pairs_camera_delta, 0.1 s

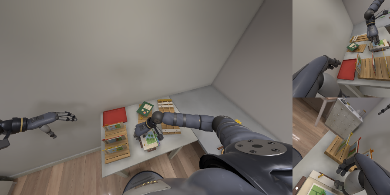R -33 271 671, -1 66 75, -97 18 -18, 16, tips 15 30 124, 24 61 125, 6 62 125, -10 41 66, -22 39 60. L -435 159 520, 23 60 77, -64 69 -35, 96, tips 15 12 123, 21 -106 124, 4 -106 125, -13 -107 122, -28 -104 102. Base. Camera 771, 0 -68 -74

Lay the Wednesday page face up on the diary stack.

R: position x=-17 y=-10 z=-23 rotation rx=+0.0 ry=+7.1 rz=+8.4 grip=-4 thumb thumb_x=+0 thumb_y=+4 thumb_z=-1 index index_x=+0 index_y=-3 index_z=-1 middle middle_x=+0 middle_y=-2 middle_z=-1 ring ring_x=+0 ring_y=+0 ring_z=-2 little little_x=+1 little_y=+1 little_z=+0 | L: position x=+0 y=+0 z=+0 | base forward=+0 left=+0 turn_left=+0.0
